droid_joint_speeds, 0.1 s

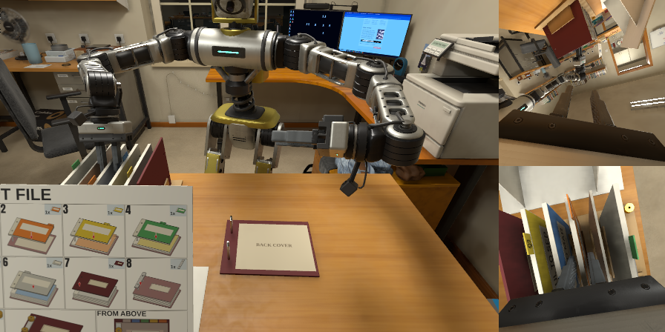R joints 81 37 -80 89 -108 76 31, 564 -150 942, 34 12 -93, 35 -94 0, 22. L joints 85 52 -90 49 -6 92 48, 536 276 1088, 2 -99 -10, 81 -5 59, 34. Torso joints 403. Base. Camera 995 362 1327, -80 -26 -55, -31 95 1

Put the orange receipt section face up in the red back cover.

[-0.02, 0.01, 0.00, 0.00, -0.01, -0.02, 0.00, 1.00, 0.00, -0.01, 0.00, 0.00, 0.00, 0.00, 0.01, 0.69, -0.001, 0.000, 0.000, 0.00]
